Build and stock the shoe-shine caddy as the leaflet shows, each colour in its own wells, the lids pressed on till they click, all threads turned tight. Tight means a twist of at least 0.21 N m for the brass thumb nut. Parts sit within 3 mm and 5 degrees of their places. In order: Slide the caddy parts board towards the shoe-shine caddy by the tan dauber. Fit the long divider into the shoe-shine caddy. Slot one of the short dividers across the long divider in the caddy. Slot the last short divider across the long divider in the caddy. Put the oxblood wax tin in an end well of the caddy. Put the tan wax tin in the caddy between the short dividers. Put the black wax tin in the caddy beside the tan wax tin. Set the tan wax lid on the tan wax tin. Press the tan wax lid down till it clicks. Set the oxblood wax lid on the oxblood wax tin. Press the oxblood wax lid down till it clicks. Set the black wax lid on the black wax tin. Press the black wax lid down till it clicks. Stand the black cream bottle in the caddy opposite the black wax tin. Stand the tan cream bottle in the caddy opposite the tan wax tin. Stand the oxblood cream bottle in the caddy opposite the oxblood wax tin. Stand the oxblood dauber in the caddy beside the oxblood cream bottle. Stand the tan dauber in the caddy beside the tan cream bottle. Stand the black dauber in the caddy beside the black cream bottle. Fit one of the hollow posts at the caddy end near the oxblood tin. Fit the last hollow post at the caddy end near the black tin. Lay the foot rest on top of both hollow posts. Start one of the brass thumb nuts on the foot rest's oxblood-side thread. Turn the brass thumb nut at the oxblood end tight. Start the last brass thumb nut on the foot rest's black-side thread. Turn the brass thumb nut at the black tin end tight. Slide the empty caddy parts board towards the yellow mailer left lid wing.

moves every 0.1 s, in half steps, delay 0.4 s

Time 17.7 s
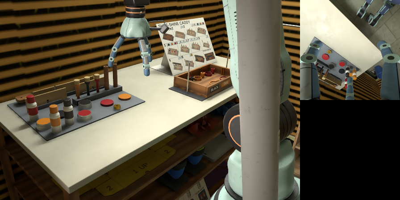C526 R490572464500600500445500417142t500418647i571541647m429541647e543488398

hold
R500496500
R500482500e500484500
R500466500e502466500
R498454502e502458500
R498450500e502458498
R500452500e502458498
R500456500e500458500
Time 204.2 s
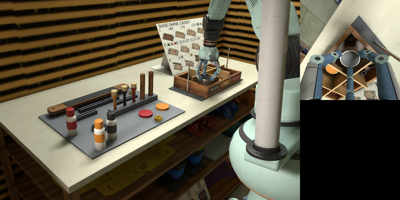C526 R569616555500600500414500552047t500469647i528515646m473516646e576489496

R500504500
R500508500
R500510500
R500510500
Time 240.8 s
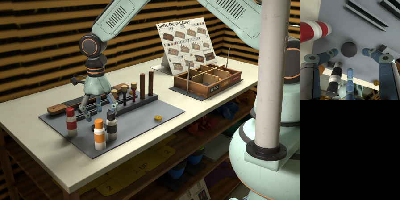C526 R457621465502600500574499567068t500458646i536521647m464521647e521501454

hold
R500500500
hold
hold
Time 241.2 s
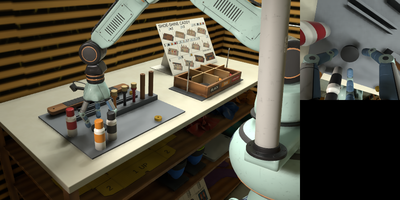C526 R457625464502600500574499567068t500458646i536521647m464521647e520504454

R500514500
R498526500502500502500
R498528500
R500520498
R500510500
hold
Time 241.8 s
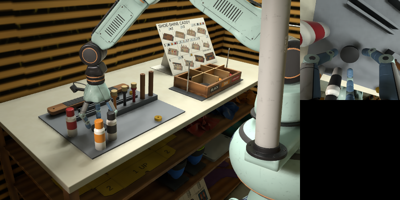C526 R457627464501600500574499567068t500458646i536521647m464521647e519504454

Rt500505500i495497500m504497500
hold
Rm505497500
Rt500505500i495497500m505498500
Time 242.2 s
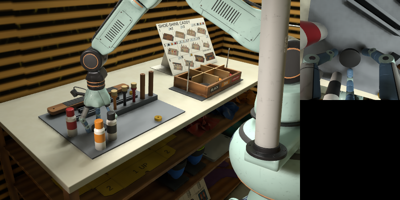C526 R457631464500600500574499567068t500458646i536521647m464521647e518506454

Rt500505500i495497500m505498500
Ri495497500m505497500
Rt500501500i498499499m502499499
Rt500504499i494497498m506496498
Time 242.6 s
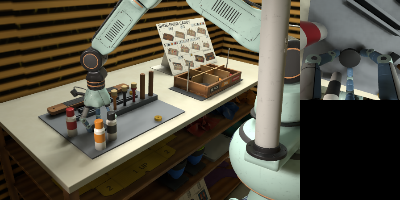C526 R457631464500600500574499567059t500462646i532519647m467519647e518506454

R500502500t500505498i492496497m508495497
hold
Ri493496498m507496498
Rt500505499
hold
R500498500
R500482500
R504462501
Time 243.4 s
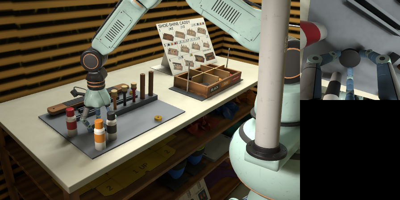C526 R457631464500600500574499567052t500466646i529517646m470517646e518506454

R515446505
R529438510500502500500
R554440517
R577450524498504500500
R591466533
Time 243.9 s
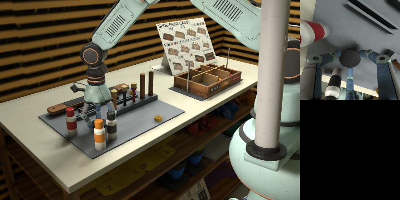C526 R458625464500600500574500567052t500466646i529517646m470517646e519504454

R599480537500504498500
R602490539500504498500
R602498541500504498500
R601502545500504498500
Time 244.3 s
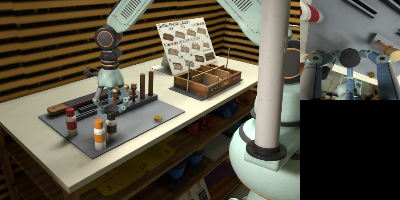C526 R471613469499600500575501566052t500466646i529517646m470517646e530491455

R600502549500504498500
R599500553500504498500
R595500554500504498500
R592500560500504498500
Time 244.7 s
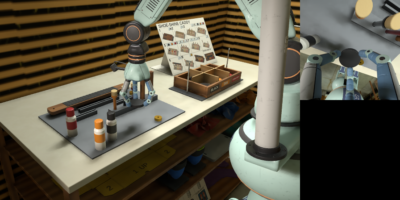C526 R493611478500600500577500564052t500466646i529517646m470517646e543482458

R589502563500504498500
R586502569500504498500
R585502573500504498500
R578500577502504498500
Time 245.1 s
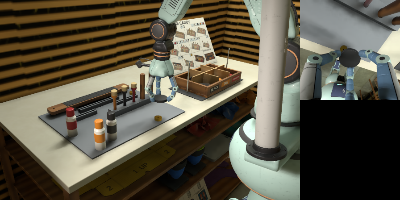C526 R515611489500600499579500561052t500466646i529517646m470517646e554477462

R575500581502504498500
R572500586500504498500
R568502587500504498500
R565502591
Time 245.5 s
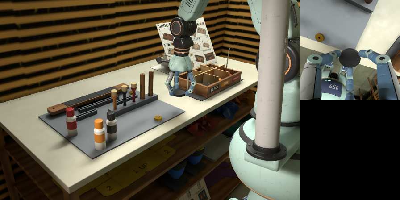C526 R534612504500600499581501559052t500466646i529517646m470517646e562475468

R563500593502504498500
R559500592
R555500589500504498500
R549502581
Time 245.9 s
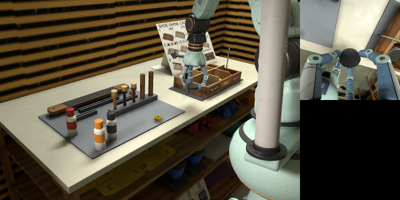C526 R549612523500600499583500556052t500466646i529517646m470517646e568477476

R541504570502502498500
R533508556502502500500
R526512544502502500500
R517516528
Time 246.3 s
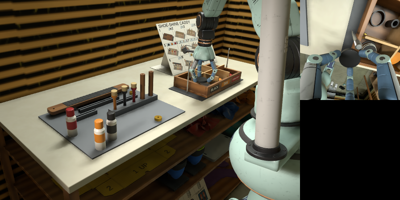C526 R561612541500600499584500554052t500466646i529517646m470517646e573482486

R507516514
hold
R500504500
hold
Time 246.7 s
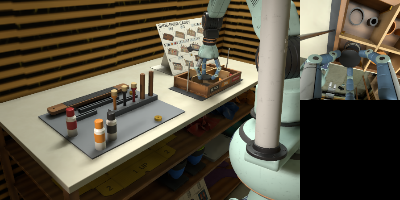C526 R569614554500600499585500553052t500466646i529517646m470517646e576488494

R500500500
hold
hold
hold
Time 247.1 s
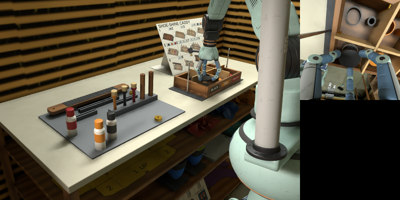C526 R570616555501600500585500553052t500466646i529517646m470517646e576489496

hold
R500502500i494496499m506495499
hold
R500502500
R500504500
R500508500
R500510502
R500508502
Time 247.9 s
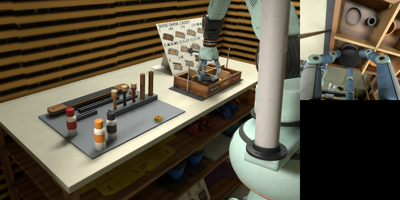C526 R570616555501600500585500553052t500466646i529516647m470517647e576489496

R500506500
hold
Rt500503499i497498499m503498499
Rt500501500i499500500m501500500
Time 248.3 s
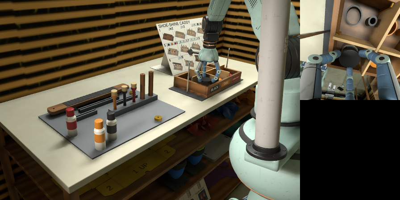C526 R570618555501600500585500553052t500465646i529516647m470517647e576490497

Rt500498500i502501500m498501500
Rt500497500i503502500m497501500
Rm498501500
Ri503501500m498501500
Rm499501500
hold
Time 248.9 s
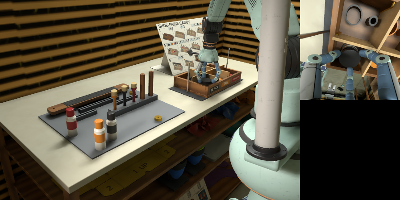C526 R570618556501600500585500553054t500465647i530517647m469517647e576491497

hold
R500502500t500512501i489494500m511494500
R500504500t500512501
Rt500512500i489494500m512494500
R500502500t500509499i492495499m509496499
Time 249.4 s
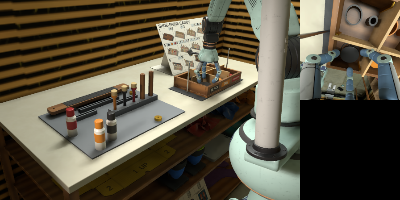C526 R570618555501600500585500553060t500462646i533518647m467518647e576491497

R500502500t500508498i492495497m509496497
R500504500t500505500i495498500m505497500
Rt500503499i495498498m505497498
R500502498t500510496i487493494m513492494
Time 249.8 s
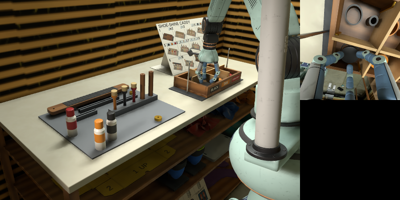C526 R570619555501600500585500553035t500475647i522513647m478513647e576491498

R500502498t500503499i496498499m504498499
R500504500t500508497i491494496m509495496
Rt500498501i503501502m497501502
R500502500t500496502i506503503m494503503
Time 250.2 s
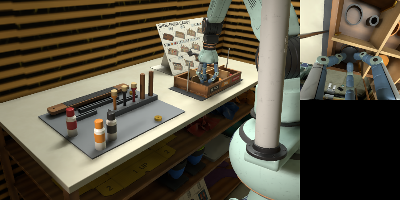C526 R570619555501600500585500553020t500481646i516509645m485509645e576491498

R500502500t500494503
R500504500i505503503
hold
R500502500m499501501
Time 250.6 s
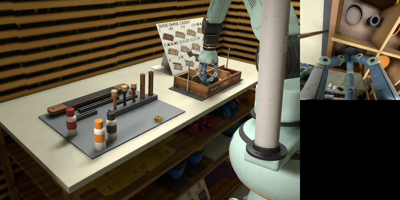C526 R570620555501600500585500553006t500487644i509505643m491505643e576492498

hold
hold
hold
R500504500
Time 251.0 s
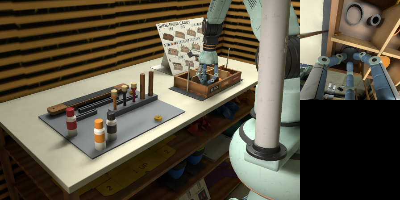C526 R570621555501600500585500553019t500482646i516509647m485508646e576492498

R500508500
R500512500
R500516500
R500520500
R500520500498500498500
R500520498
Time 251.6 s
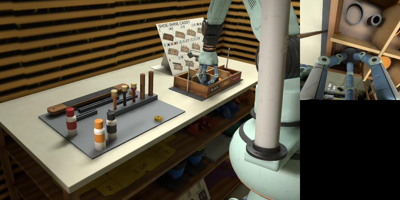C526 R570621555501600500585500553020t500482646i516509647m485509647e575492499

hold
Ri499500500m501500500
Rt500503499i495498498m505497498
Rt500506498i492496496m508495496
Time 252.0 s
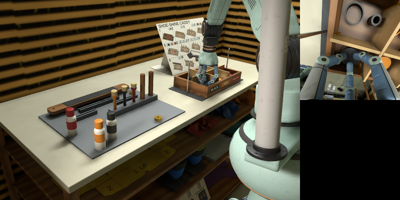C526 R570622555501600500585499553020t500482646i516509646m484509646e575493499

R500496502i491495496m509495496
R502486500t500506498i493496496m507496496
R499472494t500501499i498498499m502499499
R492460480t500494501i506503502m494504502
R483458456500500500500t500486503i514508504m486509504
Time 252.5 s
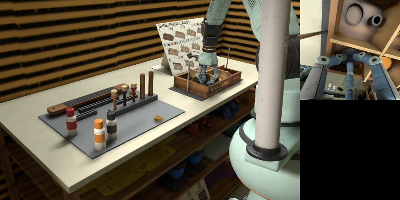C526 R569622555501600500585499553014t500483645i512507645m488507645e575493499

R472466429t500485503i516510504m484509504
R463478411m488507503
R457486403
R453488400
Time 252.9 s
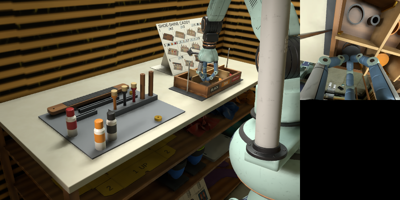C526 R569616553501600500585499553005t500487644i508504642m492504642e575489495

R453490400
R451490402
R446490403
R444490407498500502500
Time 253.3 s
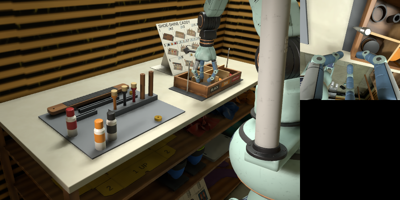C526 R561611535501600500585499553038t500472647i523514646m477513647e573480482

R439490408
R435488409
R430488412
R427490418
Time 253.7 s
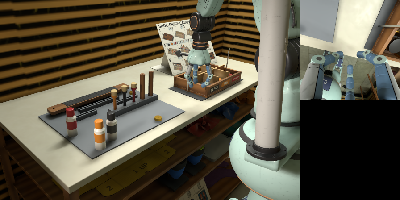C526 R550608514502600501585498553040t500472647i524514646m476514647e570473469

R424490421
R418488424
R413488427
R412490433
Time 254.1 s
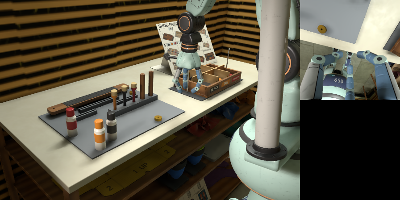C526 R536606494501600501585499553040t500472647i524514646m476514647e568470459

R407490436
R404490439
R404490441498500502500
R405490446
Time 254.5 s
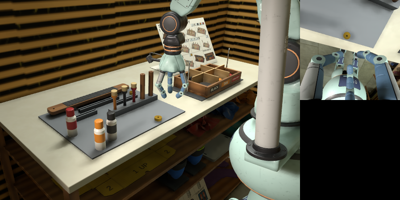C526 R519603477502600501585498553040t500472647i524514646m476514647e564470454

R405490448
R414490454
R423494460
R433498468
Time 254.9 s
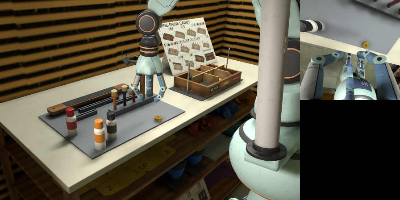C526 R499601464501600500585499553040t500472647i524514646m476514647e554473451

R446504475498498502500
R463510482
R478514489
R489512496
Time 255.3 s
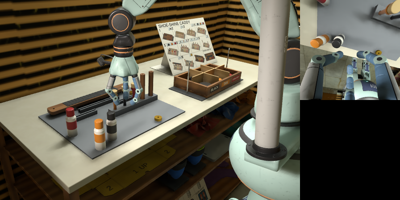C526 R480599453501600500585499553040t500472647i524514646m476514647e544478447

hold
R500502500
hold
hold
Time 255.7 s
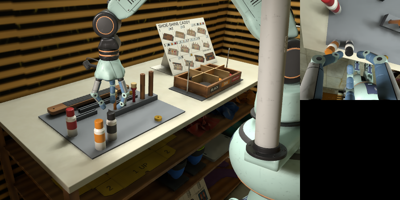C526 R471601449501600499585500553040t500472647i524514646m476514647e537483446

hold
R500512500502500500500
R502524502
R500532500
R500530500
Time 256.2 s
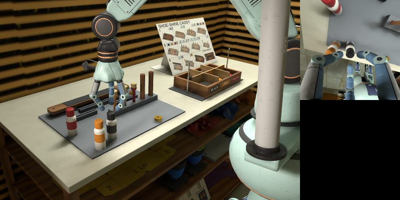C526 R470602449501600499585500553040t500472647i524514646m476514647e537483446

R500524500
R500518500
hold
hold
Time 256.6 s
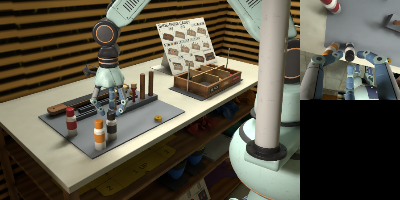C526 R470607449501600500584499554040t500472647i524514646m476514647e535485446

Rt500505500i496498500m505497500
hold
Rt500505500i496497500
Rt500505500i496497500m505497500
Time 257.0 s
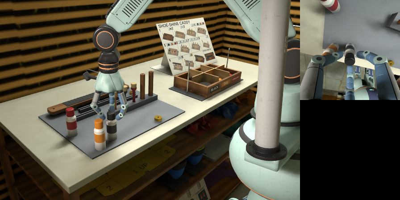C526 R470610449501600500584499553040t500472647i524514646m476514647e533487446

Rt500505500i496497500m505497500
Rt500505500i496498500m505497500
Rt500501500i496498500m501499500
Rt500502499i499499499m503498498
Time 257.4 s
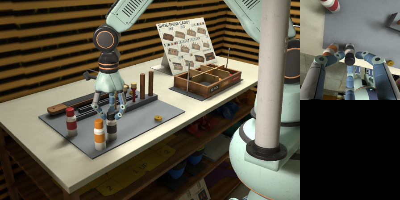C526 R470610449501600500584500553031t500477647i521512646m480511647e533487446

Rt500506497i494496497m508495496
Rt500510495i490494494m513492493
Rt500509497i490495496m511493495
Rt500508497i491495496
hold
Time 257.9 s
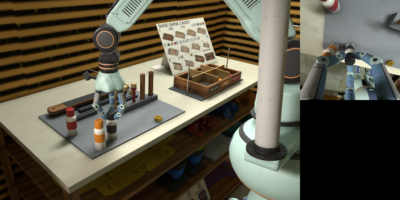C526 R470610449501600500584500553024t500480647i517510647m483510648e533487446

hold
R503486505
R507472514
R522470533
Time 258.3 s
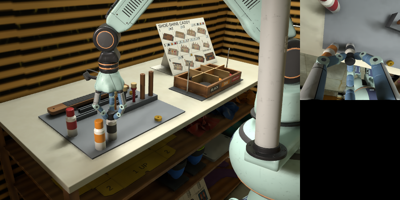C526 R470610449501600500584500553021t500481647i517510646m485509647e533487446

R534474552
R547478571t500509496i489494495m512492494
R554480583500500498500t500511496i487493494m513491493
R556480587t500511495i487493493m514491492
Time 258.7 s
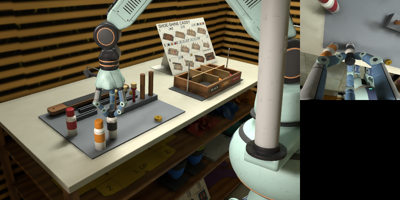C526 R471607450500600500585500553021t500481647i517509646m485509647e535485447

R557480591
R559482592
R559482590
R557480589
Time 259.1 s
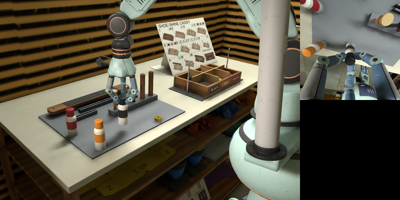C526 R481602464501600500585500553021t500481647i517509646m485509647e543480452

R555480589
R557480591502498498500
R559482592
R557482589
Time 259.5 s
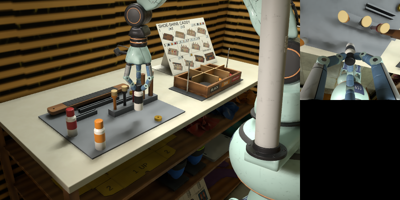C526 R494598485501600499585500553021t500481647i516509646m485509647e552477458

R559482590
R557480589
R557480589
R559480592
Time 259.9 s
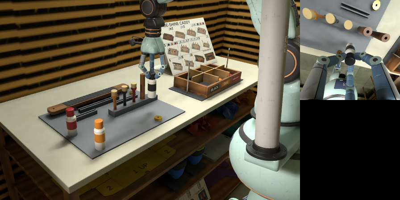C526 R506594504501600500584499554021t500481647i516509646m485509647e558475463

R557482589
R557482591
R557484589
R557490589
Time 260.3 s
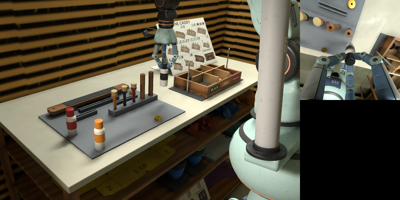C526 R519590524501600500584499554021t500481647i516509646m485509647e563476469

R559498592
R556514587
R549528578
R538542561502498498500
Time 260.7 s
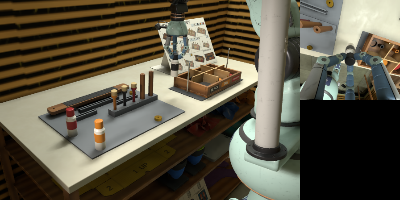C526 R532586544501600499584499554021t500481647i516509646m485509647e566479478

R528552544
R517552526
R508548512
R503534505
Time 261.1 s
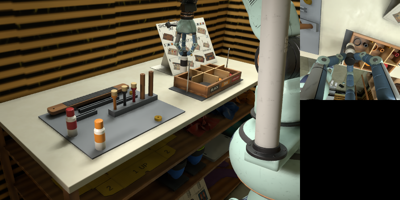C526 R544589563501600499584499554021t500481646i516509646m485509647e568486490

R502524502
R500512500i488492494m513490492
hold
hold
